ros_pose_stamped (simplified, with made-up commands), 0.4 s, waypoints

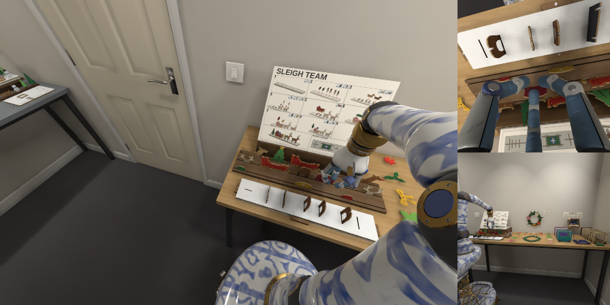R 412 -77 125, -3 -1 -100, 70 72 -3, 16, tips 0 -16 147, 14 8 147, -14 8 147. Base. Head 16 48. Camera 16 174 605, 65 19 -74, 28 -96 0
pose: {position: {x: 0.4119, y: -0.0771, z: 0.1252}, orientation: {x: -0.376, y: -0.927, z: 0.012, w: 0.010}}
gripper: {position: 0.0161}
thumb: {thumb_x: 0.0000, thumb_y: -0.0161, thumb_z: 0.1466}
index: {index_x: 0.0138, index_y: 0.0084, index_z: 0.1469}
middle: {middle_x: -0.0135, middle_y: 0.0084, middle_z: 0.1466}
base: {forward: 0.0000, left: 0.0000, turn_left: 0.000}
head: {pan: 0.288, tilt: 0.832}

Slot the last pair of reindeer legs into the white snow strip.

pose: {position: {x: 0.4525, y: -0.0415, z: 0.1213}, orientation: {x: -0.578, y: -0.816, z: 0.003, w: 0.003}}
gripper: {position: 0.0166}
thumb: {thumb_x: 0.0000, thumb_y: -0.0168, thumb_z: 0.1466}
index: {index_x: 0.0137, index_y: 0.0090, index_z: 0.1460}
middle: {middle_x: -0.0137, middle_y: 0.0091, middle_z: 0.1467}
base: {forward: -0.0001, left: -0.0001, turn_left: 0.000}
